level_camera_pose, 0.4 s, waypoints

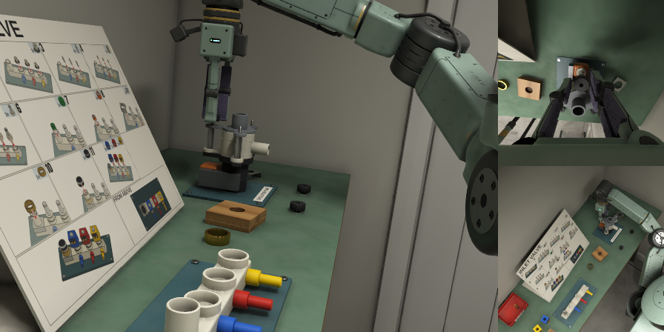R -51 119 963, 0 100 0, 11 0 99, 32. Base. Camera 261, 2 21 98, 99 -10 0
R487530491500600500511500599032 B500500500

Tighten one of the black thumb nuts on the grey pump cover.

R487530491500600500428500569032
